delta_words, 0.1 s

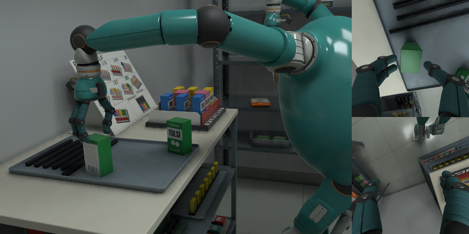R 399 153 1567, 0 100 1, -64 1 -77, 126, tips 0 -75 146, 12 74 147, -12 74 147. L -220 283 903, 0 100 0, 59 0 81, 56, tips 0 37 145, 12 -36 146, -12 -36 146. Base. Camera 400, -1 27 96, 100 4 0

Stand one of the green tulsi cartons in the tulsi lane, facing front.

R right 0 L down 13 tipaway 0 close 9t500496500i500505500m500504500 B500500500
